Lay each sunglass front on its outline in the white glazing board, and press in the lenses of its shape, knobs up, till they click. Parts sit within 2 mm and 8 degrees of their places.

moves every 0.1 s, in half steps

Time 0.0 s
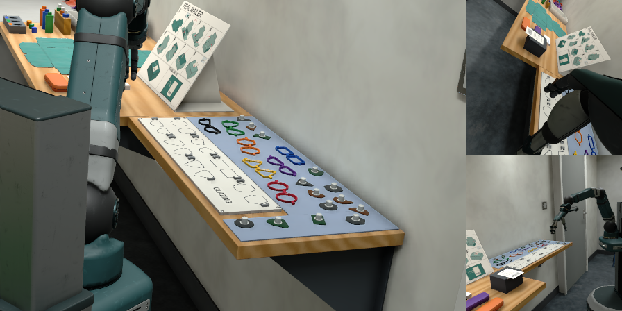C519 R449613688499600500501500600096t515488623i521606624m504606625e453550572

hold
B500500503
B501500511
B502500523
B502500536
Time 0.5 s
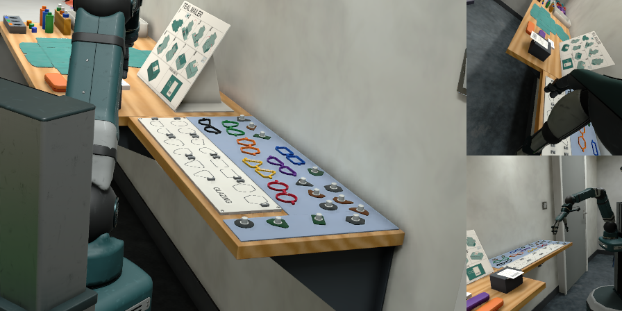C519 R442613689499600500496500600096t515488623i521606624m504606625e452550572

R497500501 B503500546
B504500555
B504500563
R498500499 B504500570
B505500575
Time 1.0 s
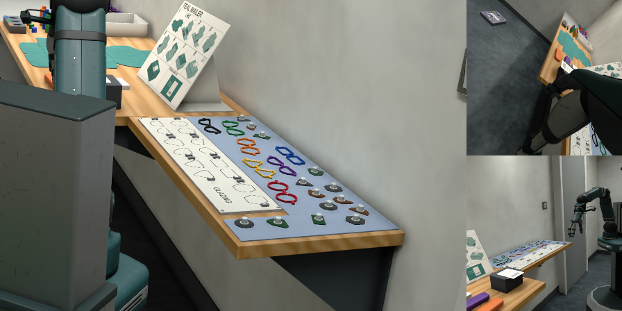C519 R404612685499600500474500597096t515488623i521606624m504606625e441550574

B506500579
B505500580
B505500580
B505500579
B505500575
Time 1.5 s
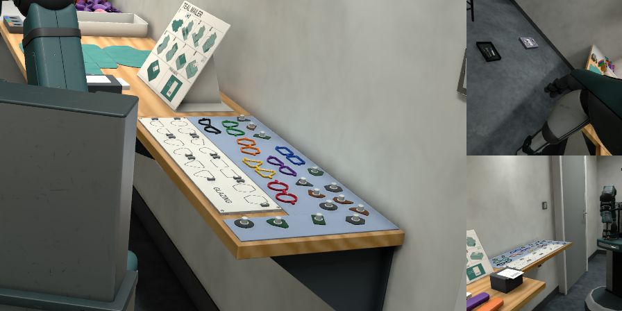C519 R360613669499600499447500585096t515488623i521606624m504606625e427550573

B505500569
B504500562
B504500553
R502500501 B503500544
B502500533
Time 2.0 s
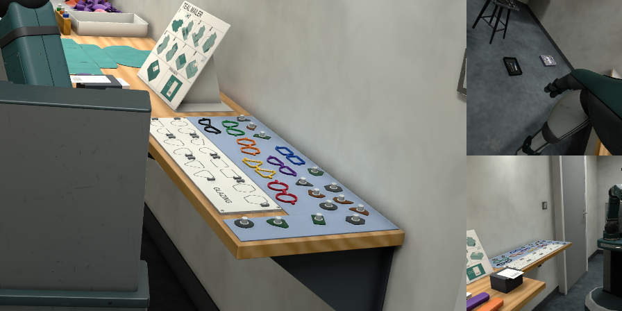C519 R332613651500600499431500572096t515488623i521606624m504606625e417550570

B501500522
B501500510
R502500501 B507500508
B519500515
B534501530
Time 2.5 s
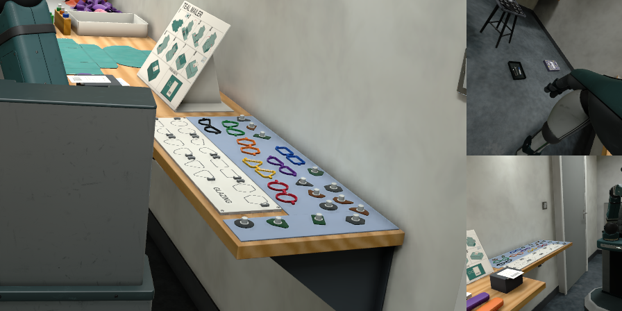C519 R325612650499600500427500569096t515488623i521606624m504606625e414550572

B547502543
R497502501 B555503550
B559503552
R498500499 B557503550
B552502545
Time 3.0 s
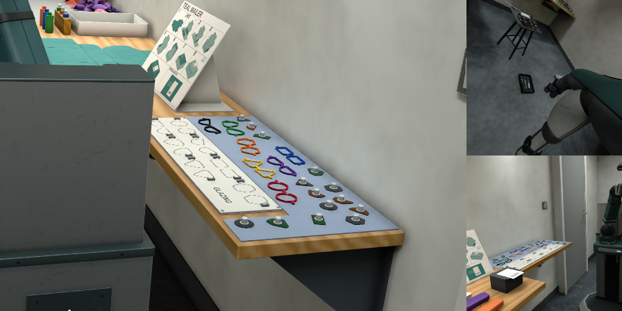C519 R296613654500600499416500554096t515488623i521606624m504606625e399550593

B542502536
B528501525
R503498499 B513501511
R505496499 B509501499
B518500494
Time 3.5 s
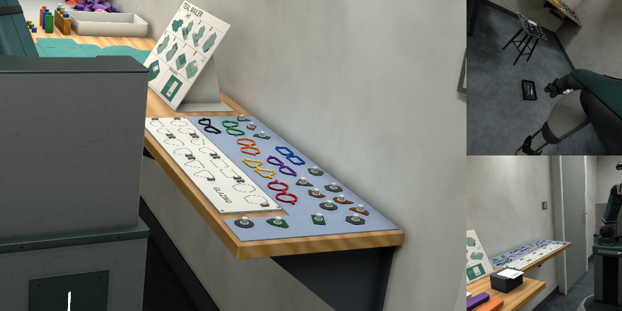C519 R287612655500600500413500549096t515488623i521606624m504606625e391550602

B533500489
B546500486
B555500484
B559499483
B560499482
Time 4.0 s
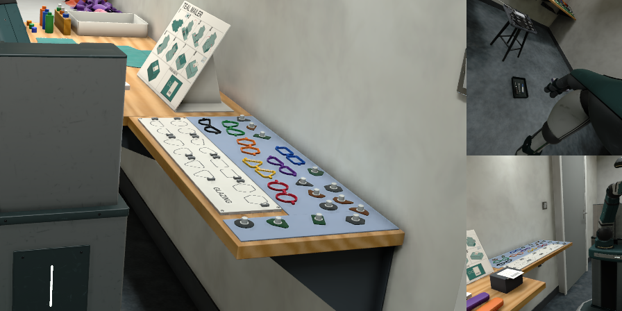C519 R280613688500600499416500554096t515488623i521606624m504606625e383550626

R500500500 B557499484
B551500487
B540500490
B526500492
B511500495
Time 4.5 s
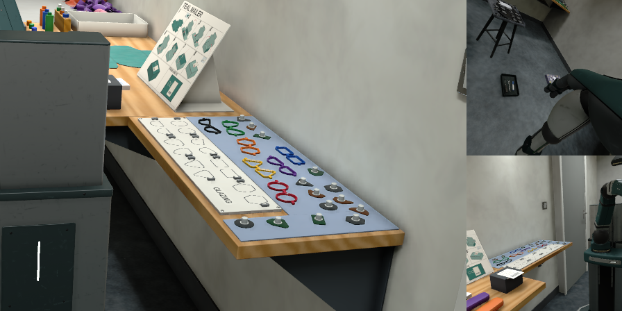C519 R276613714500600499418500557096t515488623i521606624m504606625e375550650

hold
hold
hold
hold
hold
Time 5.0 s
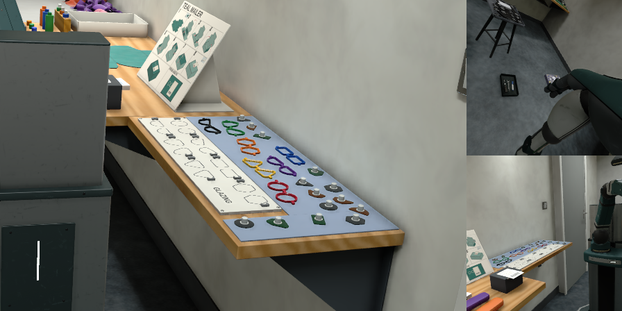C519 R276613713500600499418500557096t515488623i521606624m504606625e375550651

B500500500
Ri499500500m500495500
Ri497500500m500471496
Ri495500500m501446477
Ri495500500m502447460
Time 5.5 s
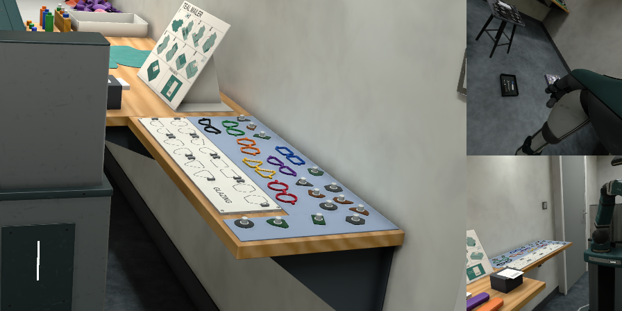C519 R276613713500600499418500557082t515488623i517605624m505564613e375550651

Rm502467455
hold
Rm501497487
Rm500499496
Rm500500498
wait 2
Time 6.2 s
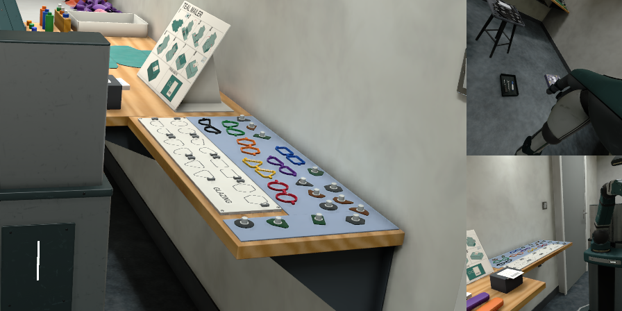C519 R276613713500600499418500557072t515488623i515605624m506544574e375550651

hold
R502500501t500501501i500498501
R509502505500502500500t500512501i500483499
R520502514500504500500
R539504528500508500500t500512501i500487496
R557508541500514500500t500508499i501487483
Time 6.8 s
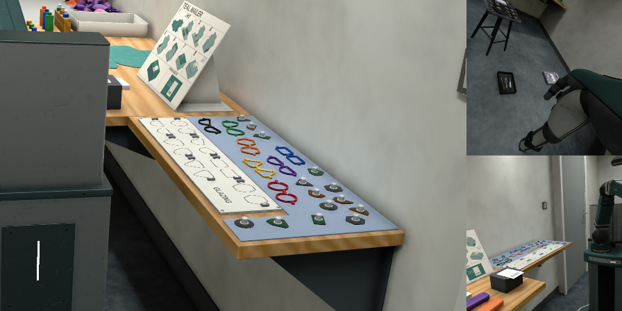C519 R282613717500600499420500561049t515501625i515587622m506544574e377549651

R576512552499518502500t500504498i501488485
R591514559500520500500t500506493i501490488
R599514561500522500500t501511486i501491497
R601516560500522500500t500511484i501488500
R603516557498522499500t500510487i501490500
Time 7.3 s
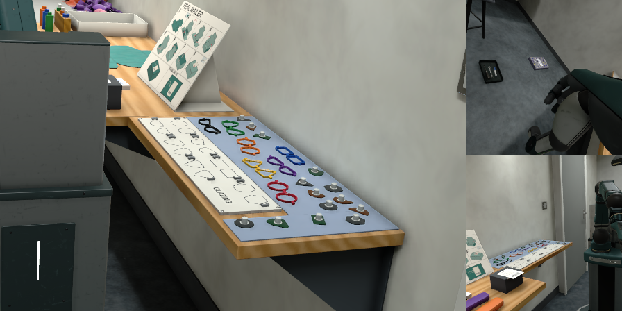C519 R306617732498600499434500575026t516515610i517568608m506544574e387546650

R604514553498522499500t501509494
R606516549500522500500t501510498
R606516545500522500500t501511500
R605516542500522500500t500506500
R605514539500522500500t500501499i501494498m500500499
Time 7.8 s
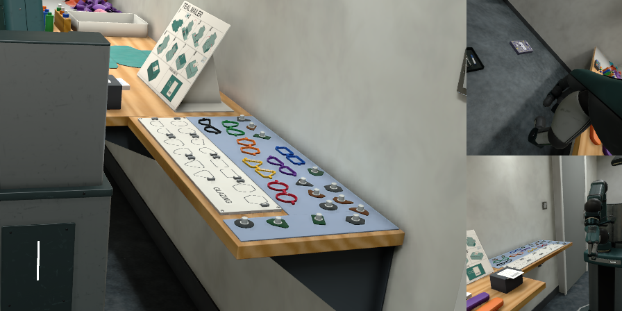C519 R332622743498600499451500587011t517528607i518564608m506544574e395544649

R605516535500522500500i500499500m500500501
R604516532500522500500t501502500m500500501
R605516528500522500500t501506498i501496498m500500499
R604516525500524500500t501503500i500501500m499500500
R603514522500524500500t500501500
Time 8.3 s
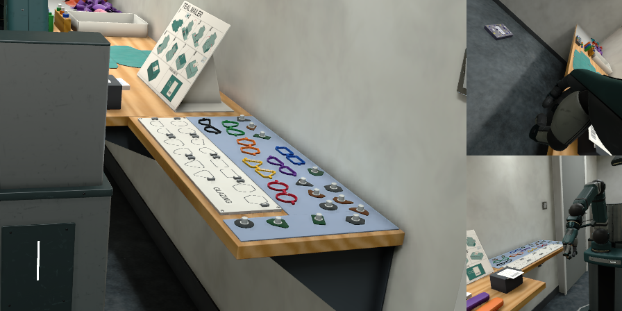C519 R359626750497600499470500595006t518531606i518561607m506543574e400543647

R603514519498522499500m500500501
R603516515498522499500
R602516512500522500500
R603516510500522500500
R603516508500522500500
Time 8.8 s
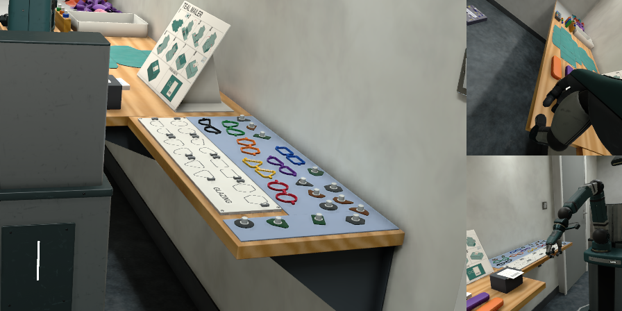C519 R384630754496600499491500600008t518530606i518563607m506543574e404542645

R602516505500522500500
R600514499500522500500
R600514497500522500500
R600516497500522500500
R599516494500522500500
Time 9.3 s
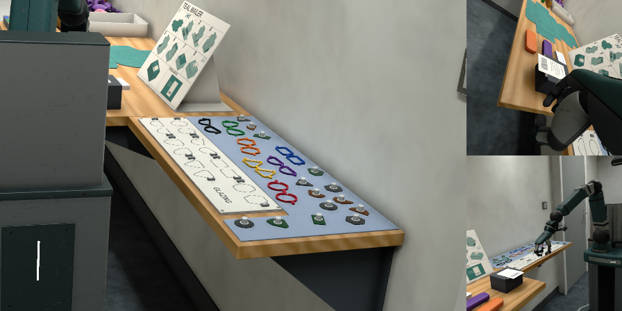C519 R409634753495600500511501599008t518530606i518563607m506543574e408542645

R598516491500522500500
R599514487500522500500
R598516484500522500500
R595516482500522500500
R596516480500522500500
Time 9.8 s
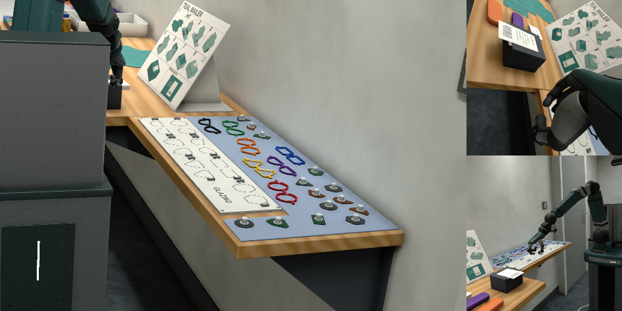C519 R434638750495600501532501595008t518530606i518563607m506543574e411543646

R596514476501522498500
R595514473501522498500
R594516472500522500500
R593518469500522500500
R595516466500522500500
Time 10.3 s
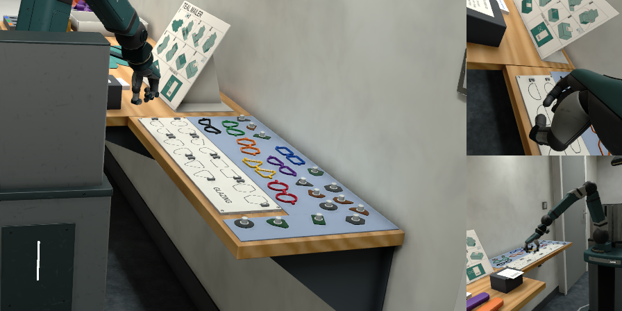C519 R455642744495600502549500587008t518530606i518563607m506543574e416543647

R593514462500522500500
R591514461500522500500
R590516458500522500500
R589516456501522498500
R590516451501522498500
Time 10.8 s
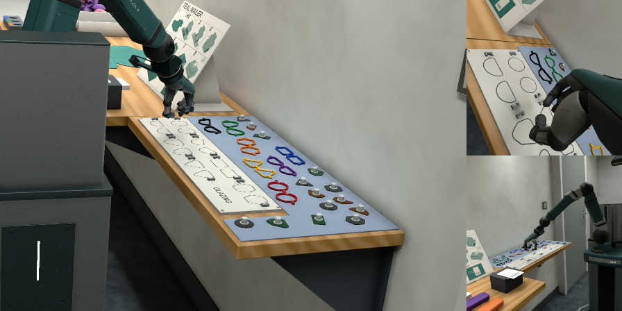C519 R480647733495600504567500574008t518530606i518563607m506543574e422544649

R589514448500522500500
R587514447500522500500
R585516444500522500500
R584516441500522500500
R584514438501522498500
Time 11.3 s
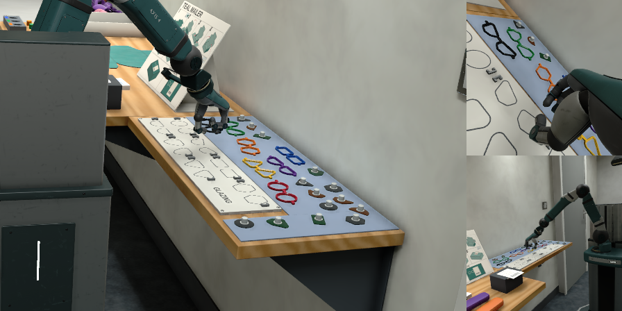C519 R502651719495600505581501559008t518530606i518563607m506543574e429546649

R581514434501522498500
R579516431500522500500
R576516431500522500500
R567512438500520500500
R552510447500516500500
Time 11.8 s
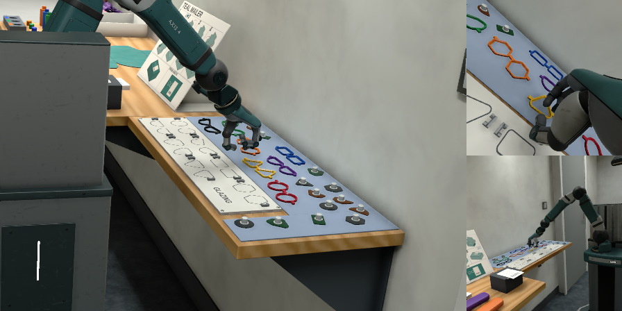C519 R521655703496600507591501542008t518530606i518563607m506543574e438549648

R535506460501510498500
R523504474499506497500
hold
R503500495
R501500498500500500500
hold
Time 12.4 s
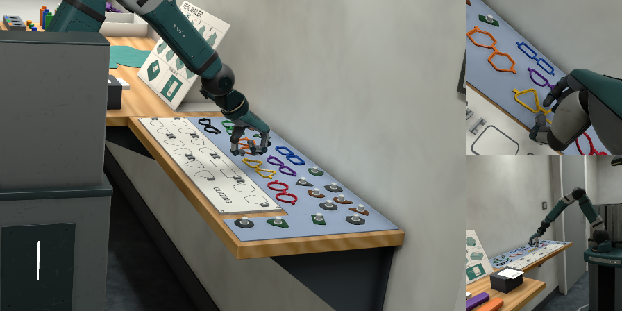C519 R525655699497600507592500539008t518530606i518563607m506543574e440549647

hold
R505500499
R513502498
R523508500500502500500
R531512500
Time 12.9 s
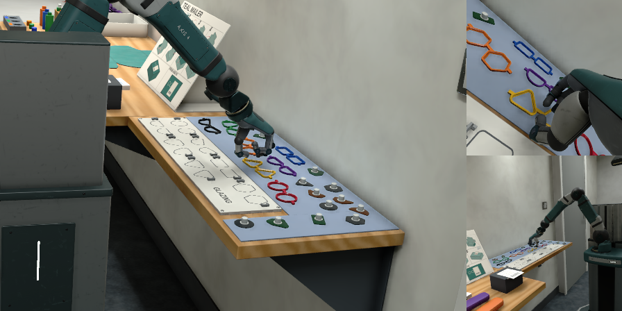C519 R529656698497600507593500538008t518530606i518563607m506543574e442550647

R529518499500502500500
R522524499500502500500
R513526498
R505526499
R502522501
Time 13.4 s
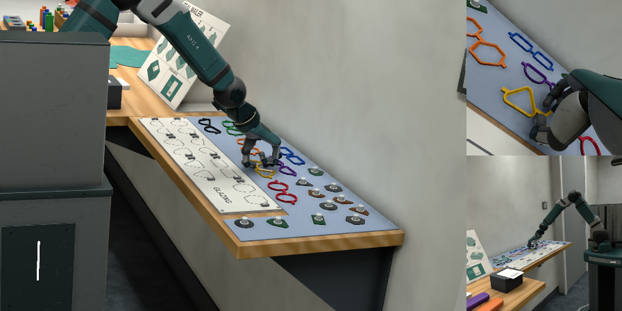C519 R533663698497600507593500537008t518530606i518563607m506543574e448554650

R500520500
R500514500
R498514499t500504501i500496501
hold
Rt500504501
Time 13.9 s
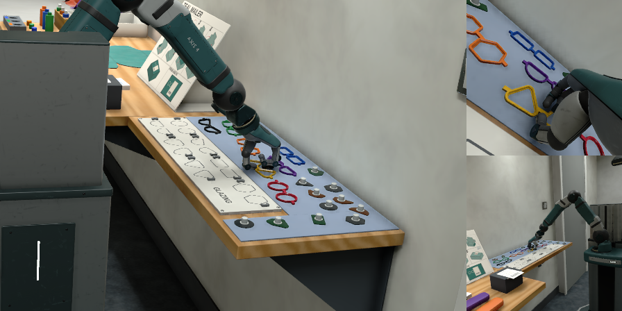C519 R533664698498600507593499537004t518533606i518560607m506543574e449555650

Rt500503501i500496501
Ri500496501
Rt500502501i500496501
Rt500497501i500496501
Ri500496501
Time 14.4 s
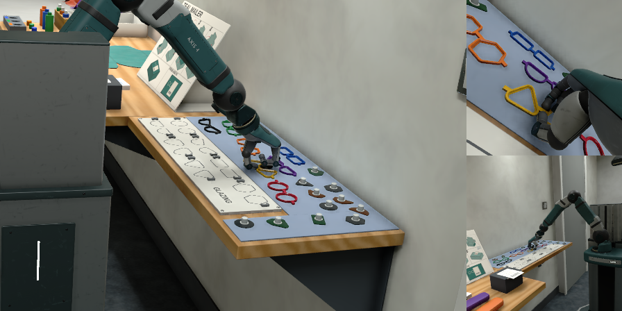C519 R533664698498600507593499537000t518534606i519556607m506543574e449555650

Rt500501499i500498499
Rt501509496i501493496m500500497
Rt502516492i503488492
Rt502516492i503486492m500500497
Rt502516492i503485491m500500497
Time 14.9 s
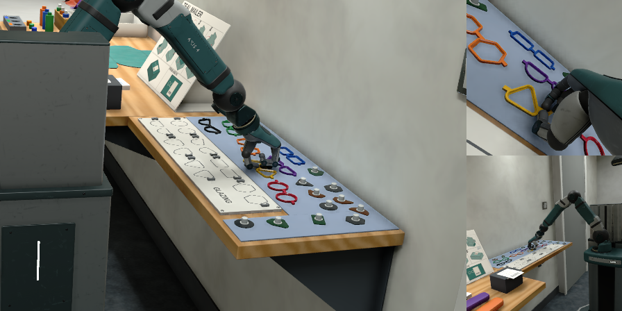C519 R533664698498600507593499537000t518537604i519555606m506543571e449555650

Rm500500497
Rm500500497
Rm500500497
hold
Rm500500497
R498510499
R498506499m500500497
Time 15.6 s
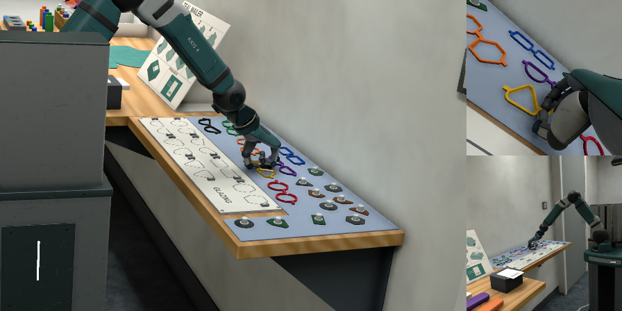C519 R533664698498600507593499537000t518537605i519555607m506544566e449555650

R498502499
R498494499
R498484499i503484490m500501499
R498472499
R495462497497498501500
